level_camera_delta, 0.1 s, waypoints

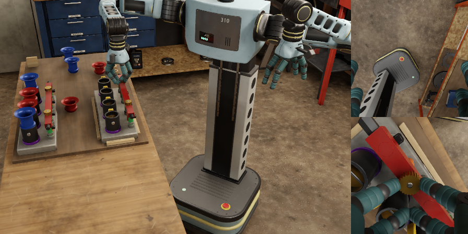R -223 721 1392, -2 100 -7, 94 0 -34, 18, tips 18 -16 130, 19 17 131, -19 5 126, -19 -5 126. L 354 569 1119, 0 100 0, -87 0 -50, 112, tips 19 66 131, 19 -66 131, -19 -66 131, -19 66 131. Base. Camera 1702, 0 54 84, 100 -1 0

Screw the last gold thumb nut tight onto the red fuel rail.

R494500505500551500485t500505498i500490496m500494497r500505497 L500500500500502500500 B500500500
